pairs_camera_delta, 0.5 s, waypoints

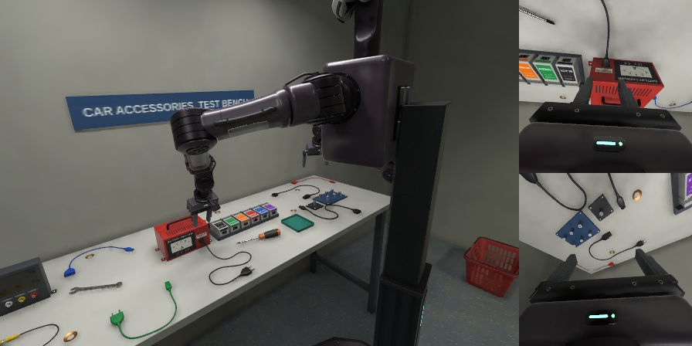R 290 -49 1294, 2 74 67, -100 8 -6, 110. L -233 195 1006, -17 82 55, -80 21 -56, 46. Base. Camera 610, -5 -95 -29

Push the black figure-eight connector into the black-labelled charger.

R: position x=+0 y=+0 z=+0 | L: position x=-5 y=+96 z=+42 rotation rx=+7.3 ry=-1.9 rz=+5.0 | base forward=+0 left=+0 turn_left=+0.0
